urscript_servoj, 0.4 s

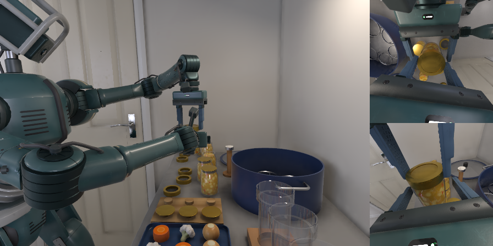R joints 73 10 -80 70 -43 36 -70, 512 184 206, -3 97 -24, 100 3 0, 100. L joints 99 35 -82 85 -84 104 -53, 511 178 258, 0 -1 -100, -97 24 0, 64. Torso joints 415. Base. Camera 603 -557 392, -15 97 -17, 99 15 -4
servoj([1.2687, 0.1772, -1.4016, 1.2259, -0.7445, 0.6236, -1.2149]) # right
rq_move(23) # right
servoj([1.7238, 0.6129, -1.4289, 1.4754, -1.4579, 1.8090, -0.9255]) # left
rq_move(106) # left
set_torso([0.415])
set_base([0.000, 0.000, 0.0000])

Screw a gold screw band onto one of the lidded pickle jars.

servoj([1.2685, 0.1807, -1.4038, 1.2341, -0.7459, 0.6189, -1.2117]) # right
rq_move(88) # right
servoj([1.7247, 0.6148, -1.4274, 1.4759, -1.4576, 1.8104, -0.9280]) # left
rq_move(129) # left
